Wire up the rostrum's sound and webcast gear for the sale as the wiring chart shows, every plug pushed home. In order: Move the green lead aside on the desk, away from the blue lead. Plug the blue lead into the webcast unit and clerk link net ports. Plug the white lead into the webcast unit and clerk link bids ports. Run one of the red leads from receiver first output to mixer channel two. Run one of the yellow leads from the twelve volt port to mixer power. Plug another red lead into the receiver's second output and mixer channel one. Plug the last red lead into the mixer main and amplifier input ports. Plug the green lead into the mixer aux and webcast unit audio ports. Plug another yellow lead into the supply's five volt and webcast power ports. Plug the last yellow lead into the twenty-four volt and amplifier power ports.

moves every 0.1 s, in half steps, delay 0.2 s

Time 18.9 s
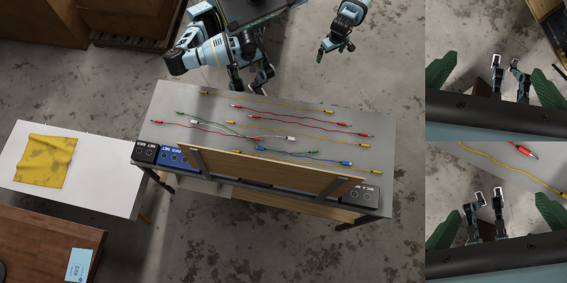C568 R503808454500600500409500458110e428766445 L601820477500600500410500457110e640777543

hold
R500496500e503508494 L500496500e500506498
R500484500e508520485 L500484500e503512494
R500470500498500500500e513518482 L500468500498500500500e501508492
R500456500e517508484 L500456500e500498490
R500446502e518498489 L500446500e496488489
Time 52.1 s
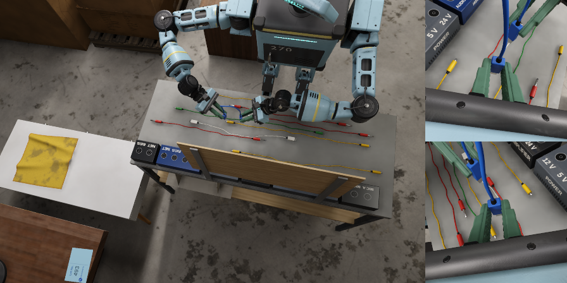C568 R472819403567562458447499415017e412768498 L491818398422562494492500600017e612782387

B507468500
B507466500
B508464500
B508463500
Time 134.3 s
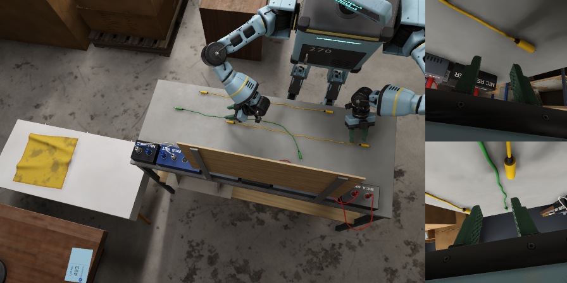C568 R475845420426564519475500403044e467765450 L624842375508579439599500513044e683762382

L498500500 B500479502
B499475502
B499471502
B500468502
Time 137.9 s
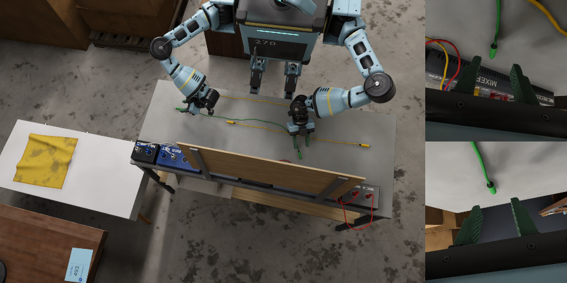C568 R417845431425564517478500403044e409765461 L562845370510579439599500516044e623762399

hold
hold
hold
R487504504500500500478 L502506490500500500478
R476510509500502500500 L501516480
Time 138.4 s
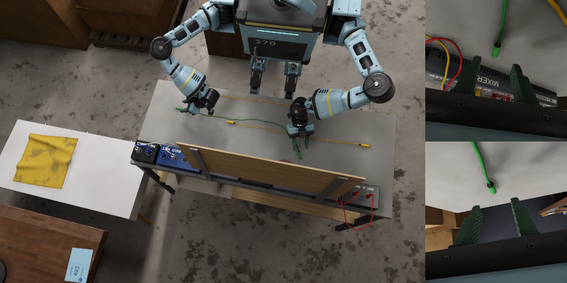C568 R417845432425564517478500403044e409765461 L561845369510579439599500516044e622763399

R470526512 L502530476500498500500e488512496
R472538512500502500500 L502540476500496500500
R483536507500502500500 L502536484500496500500
R494526501 L499524494
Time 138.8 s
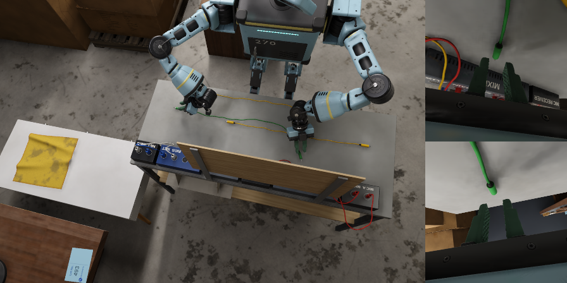C568 R413848433425564518477500403022e407766463 L562849365510579439599500517022e621764398

R500518500 L500516500
R500510500 L502512500
R500504500 L500504500
L500504500
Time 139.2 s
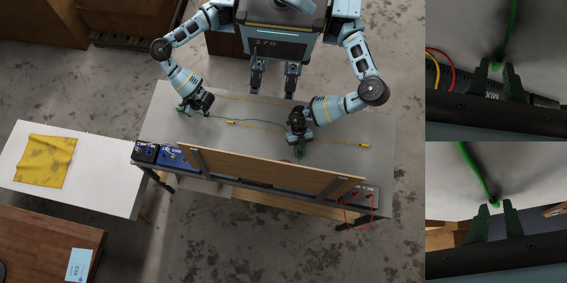C568 R411854434426564518476500403022e407769463 L562855363511579440598500518022e619768398

hold
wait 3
R502502498
hold
hold
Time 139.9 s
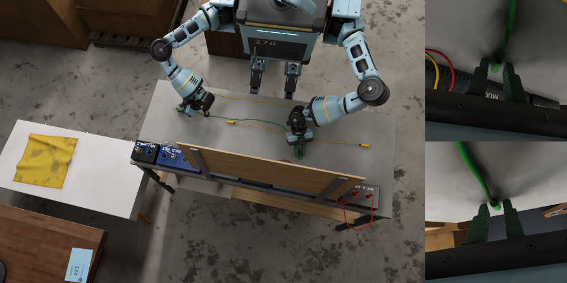C568 R411855434426564518476500403022e407769463 L562855363511579439598500518023e619768398

hold
R500500498500500500478 L500504500500500500478
hold
hold
hold
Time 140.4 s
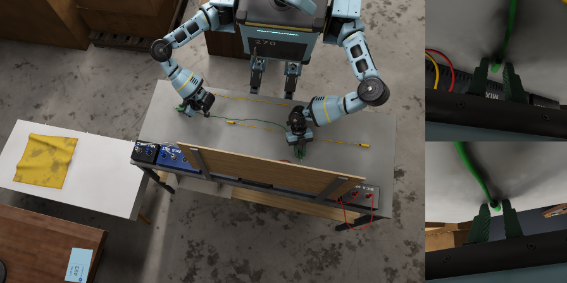C568 R411855434426564518476500403012e408770463 L562855363512578439598500518020e619768398

hold
hold
R500494500497504495500 L498500498503492509500
R502488498491508491500 L498496500505486517500
R509478495486510486500 L496488499507480523500
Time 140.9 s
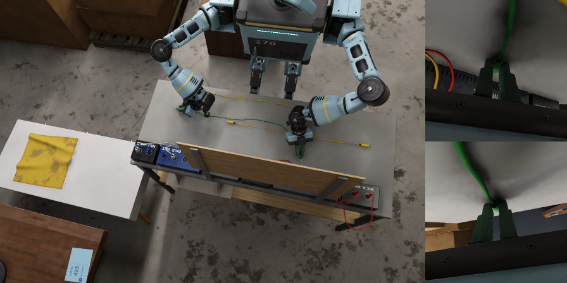C568 R411855434426564518476500403010e408770463 L562855363512578439598500518011e619768398

R513468494484512483500 L494480501506476525500
R515466492483512481500 L494478501508474526500
R516466490483512481500 L493478503508474528500
R516468488483512481500e485476532 L493478503508474528500
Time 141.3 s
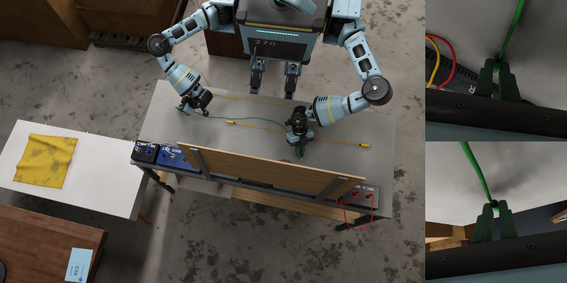C568 R412851433432571517470495405010e404766469 L561853363508582443595511530011e624768399

R517468484483514481500 L494478501508476528500
R519472483485514481500 L494478501508476528500
R519474481485512481500 L494480501508474528500
R519472479483512481500 L492478501508474528500
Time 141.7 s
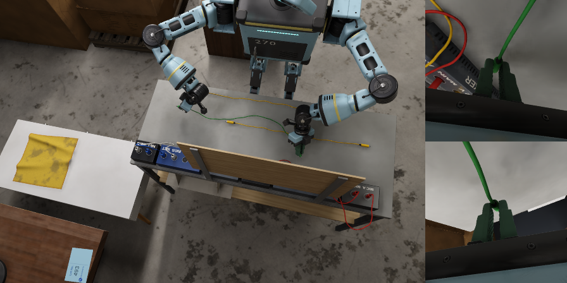C568 R416843430446583512459486410010e401762476 L560848364500586450582529550011e629768401

R519474479483512481500 L492478501508474528500
R519476479483512481500 L491478503508474528500e521498509
R520478475483512481500 L493480503508474528500e521498509
R520478473483514481500 L492478501508476528500
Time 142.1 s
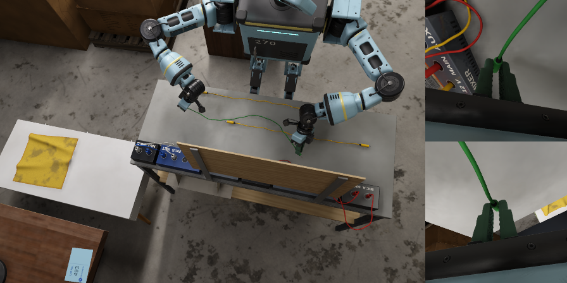C568 R420837426458591506449482416010e399760480 L558843364491589454563540566011e635769403

R522480475483514481500 L492480501508476528500
R522480475483512481500 L490478500508474528500
R520482473483512481500 L491480503508474528500
R520482473483512481500 L491480503508474528500
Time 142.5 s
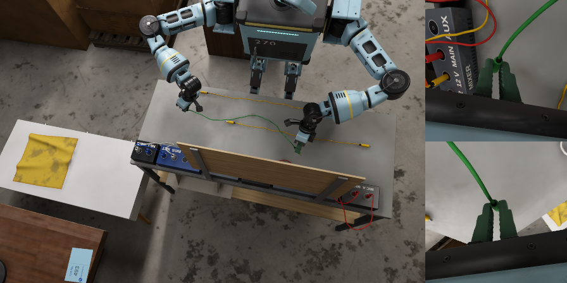C568 R425833421472596497438479424010e398759484 L556839364481588457540547579011e639769405

R523482471483512481500 L491480503508474528500
R523484471483512481500 L490480500508476528500
R521484471483512481500 L490478500508476528500
R521484471483512481500 L490480502508474528500
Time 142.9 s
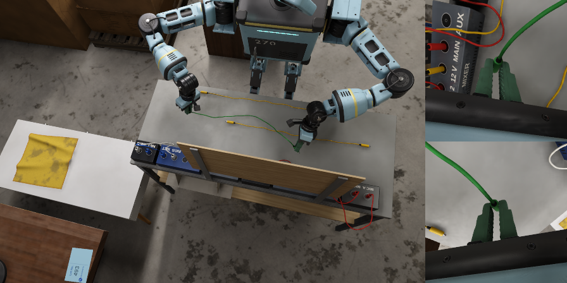C568 R429829415484598486429479433010e397759486 L554834365472586458514547587011e643771408

R521484471483514481500 L490478502506474527500
R521486469483514481500 L490480502508474528500
R521486469483512481500e499496504 L488480502508476528500
R523486469483512481500 L488480500508474528500
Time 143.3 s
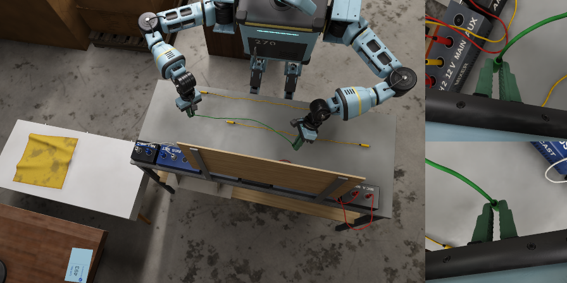C568 R434825408496597474420481443010e397760488 L552830365462582456488542590011e647773410

R523486469483512481500 L488480500508474528500e509506507
R521488469483512481500 L488480502508476529500
R521488469483512481500 L488480502506476527500
R521488469483512481500 L488482500508474528500
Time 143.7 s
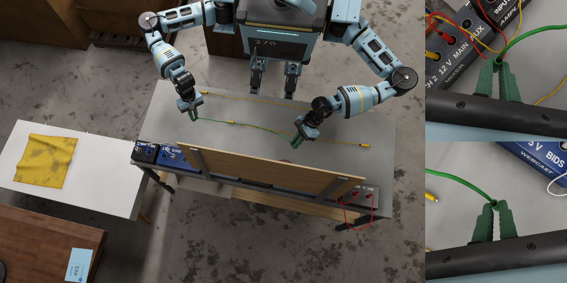C568 R438822401506592462413486453010e397760488 L549826366455576453463532587011e649775412

R521488469483512481500 L486480500508474528500
R519490470482514483500 L488482500508474528500
R518492476482514483500 L490486500506476527500
R513494484484510483500 L494490501507478523500
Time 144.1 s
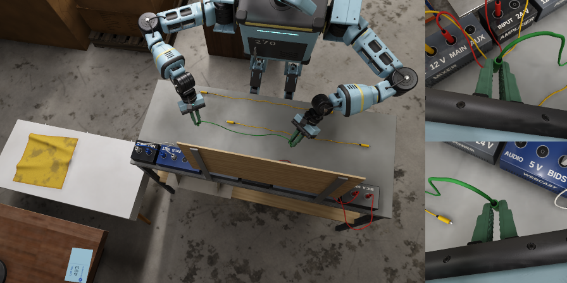C568 R443820395514585450408493462010e397761488 L547821366449569448442517580011e650779413

R507496491488508486500 L496494501505482519500
L496498501502490510500
L498500500
hold
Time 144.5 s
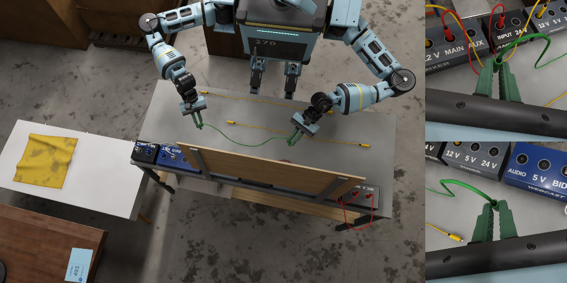C568 R445818391519577439404500471010e397763490 L545819366447562443428502569011e650783415

R500500500
hold
R498500498 L500500498
R496500485498500500500 L498500486
R493500467 L493500467
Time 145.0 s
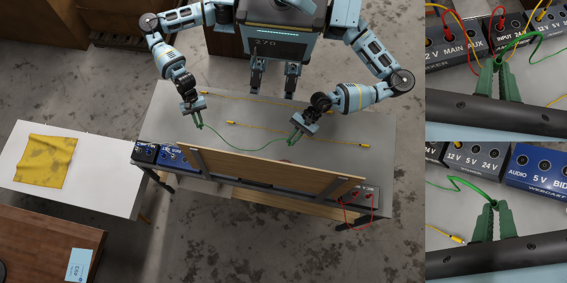C568 R446818391519577439404500471010e396763490 L545819366446562442427501568011e650783415

R484504435 L486504435500500502500e475492480
R476510407 L477510410
R473522397e528502423 L477522397
R477534401498502500500e532510424 L479534402500500502500
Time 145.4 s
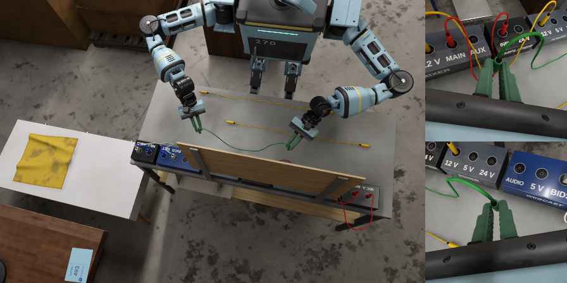C568 R444818383519576438404500471010e398763485 L543819359446561442427500568011e647783412

R480540420e530518438 L484542421
R485544441e528522452 L487546441
R489534464498500502500 L492536462
R495524481 L495526481
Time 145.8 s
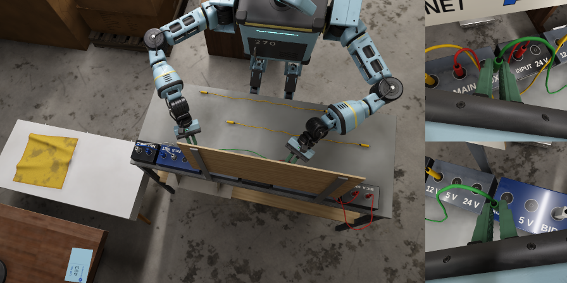C568 R439825363519576438404501471010e404766469 L538826339446561443427500569011e637784407

R497514493 L499516494
R500504498
hold
hold
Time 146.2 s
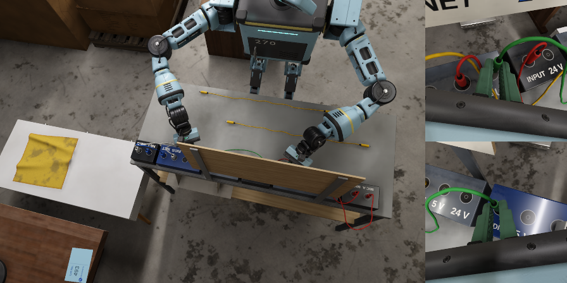C568 R437831358518576437404500471010e407769464 L537832333446561442427500569011e632786406

hold
hold
R498506498 L488502496
R497512495500500498500 L479506493
R497514495 L479512495
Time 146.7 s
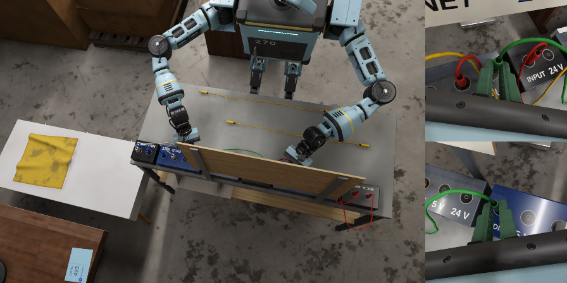C568 R437831358518576437404500471010e407769464 L537832333446561442427500568011e632786406

R498512498 L486514498
R500510500 L494514499
R500510500 L500510500
R500512500 L506506501
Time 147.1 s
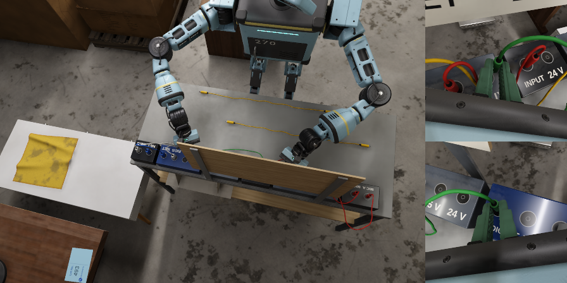C568 R437834357519576438404501471010e408770463 L533834332446561442427500568011e628788404

R500512500 L514502502
L528500502
L538500502
L534500501
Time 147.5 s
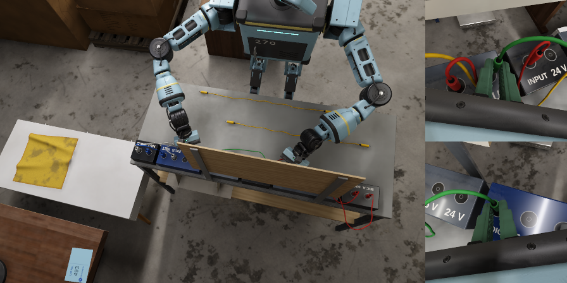C568 R437836357519575437404500471010e408771463 L535835333445561442427500569011e629789405

L518500501
L498500500
L486500498500500498500
L482498499
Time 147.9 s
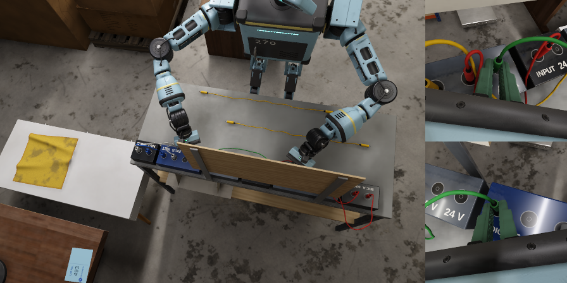C568 R437836357519575437404500471010e408771463 L540835333445561442427500569011e634788407

L482498499
L488500500
hold
L500502500
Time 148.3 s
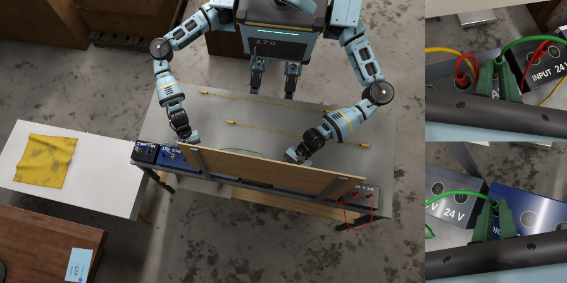C568 R437836357519575437404500471010e408771463 L537835333446561442427500569011e632788406

L500506500
L498510500
L498510500
L502508500500500500500
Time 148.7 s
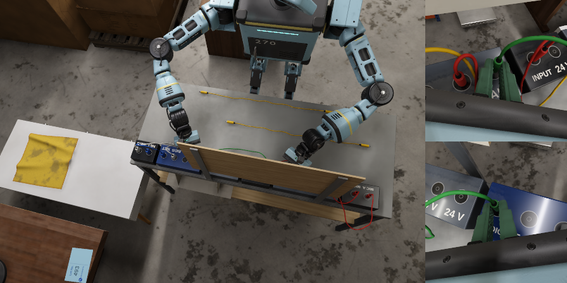C568 R437836357519575437404500471010e408771463 L537836333446561442427500569011e631789406

hold
hold
hold
R500514502 L500514500
R500522502 L500524500
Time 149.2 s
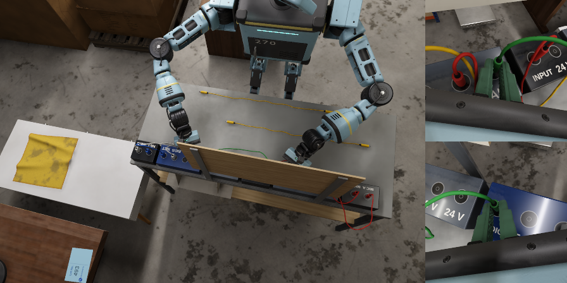C568 R437836357519575437404500471010e408771463 L537837333445560442427500569011e631790406

R500530502 L500532500e494506499
R500530502 L500532500
R500530500 L500532500
hold
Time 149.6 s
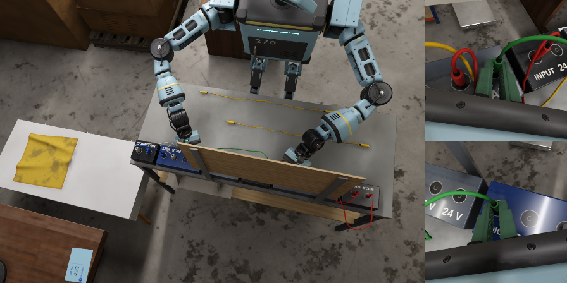C568 R437837357519574436404500472010e408772463 L537838333445559441427500569011e631790406

R500512502 L502514500
R498504502 L502506500
R498500502 L502502500
R498496502 L502498500
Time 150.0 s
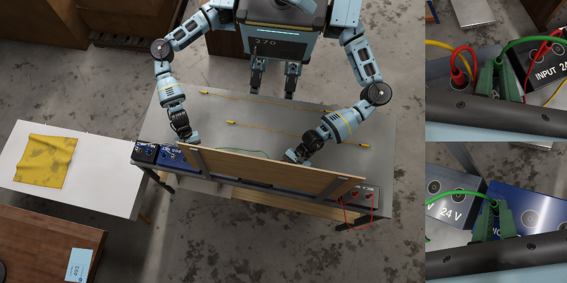C568 R437838357519574436404500471010e408773463 L537839333445559441427500569011e630791406

L502496500
hold
hold
R500498502500500500514 L500498500500500500513
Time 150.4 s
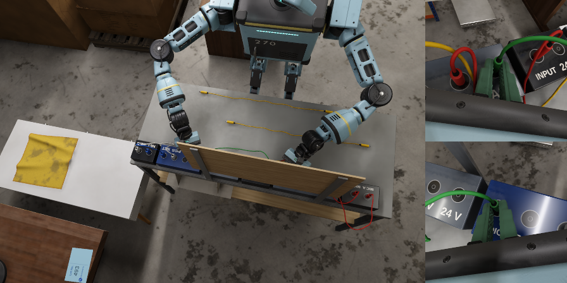C568 R437838357519575437404501471010e408773463 L537839333445561442427500569011e631790406

R500500500 L500500500
hold
hold
R500500502 L502502500
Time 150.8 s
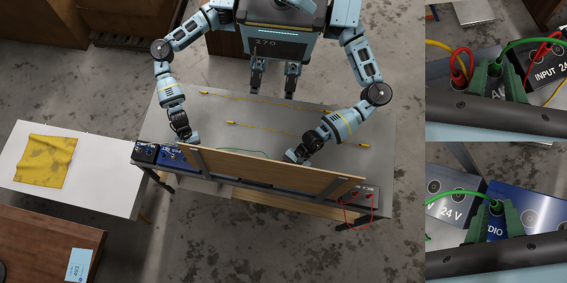C568 R437838357519575437404501471024e408773463 L537839333445561442427500569024e630790406

R499496504 L503498505
R497492508 L509492509
R498488514e493486509 L514488514500502500500
R500480526505496505500 L531482525501504492500
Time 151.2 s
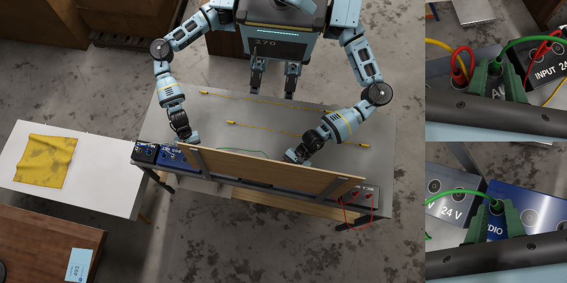C568 R437838357519575437404501471024e408773463 L537838333445561442427500569024e631790406

R504472537512492512500 L545478535505508483500
R511474544517488519500 L557480537508510473500
R519478545519484521500 L561484538511514469500
R526486544521484521500 L563488536511514467500
